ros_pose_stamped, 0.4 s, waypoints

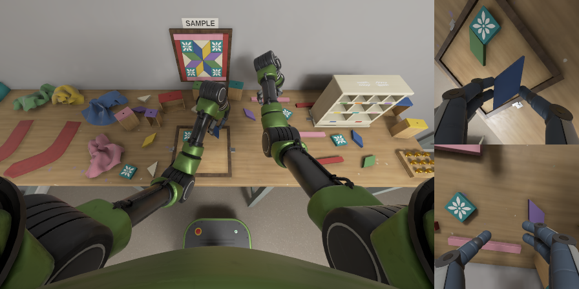R 741 -267 104, 1 0 -100, -22 98 -1, 51, tips 0 -35 145, 12 34 147, -12 34 147. L 556 6 100, -19 18 -97, 67 -69 -26, 37, tips 0 27 145, 12 -27 146, -12 -27 146. Base. Head 0 60. Camera 102 -1 747, 50 0 -87, 0 -100 0
right_pose: {position: {x: 0.7408, y: -0.2668, z: 0.1043}, orientation: {x: -0.109, y: 0.994, z: -0.003, w: 0.004}}
right_gripper: {position: 0.0515}
right_thumb: {thumb_x: 0.0000, thumb_y: -0.0345, thumb_z: 0.1450}
right_index: {index_x: 0.0115, index_y: 0.0340, index_z: 0.1466}
right_middle: {middle_x: -0.0115, middle_y: 0.0341, middle_z: 0.1466}
left_pose: {position: {x: 0.5556, y: 0.0055, z: 0.1004}, orientation: {x: -0.918, y: -0.373, z: 0.053, w: 0.120}}
left_gripper: {position: 0.0371}
left_thumb: {thumb_x: 0.0000, thumb_y: 0.0273, thumb_z: 0.1451}
left_index: {index_x: 0.0115, index_y: -0.0269, index_z: 0.1464}
left_middle: {middle_x: -0.0115, middle_y: -0.0269, middle_z: 0.1464}
base: {forward: 0.0000, left: 0.0000, turn_left: 0.000}
head: {pan: 0.000, tilt: 1.046}

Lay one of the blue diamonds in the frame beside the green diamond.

right_pose: {position: {x: 0.7409, y: -0.2690, z: 0.1036}, orientation: {x: -0.109, y: 0.994, z: -0.001, w: 0.004}}
right_gripper: {position: 0.0518}
right_thumb: {thumb_x: 0.0000, thumb_y: -0.0348, thumb_z: 0.1451}
right_index: {index_x: 0.0115, index_y: 0.0340, index_z: 0.1474}
right_middle: {middle_x: -0.0115, middle_y: 0.0341, middle_z: 0.1474}
left_pose: {position: {x: 0.5557, y: 0.0030, z: 0.1005}, orientation: {x: -0.918, y: -0.373, z: 0.053, w: 0.121}}
left_gripper: {position: 0.0224}
left_thumb: {thumb_x: 0.0000, thumb_y: 0.0187, thumb_z: 0.1430}
left_index: {index_x: 0.0115, index_y: -0.0200, index_z: 0.1449}
left_middle: {middle_x: -0.0115, middle_y: -0.0200, middle_z: 0.1449}
base: {forward: -0.0011, left: 0.0254, turn_left: 0.000}
head: {pan: 0.003, tilt: 1.046}
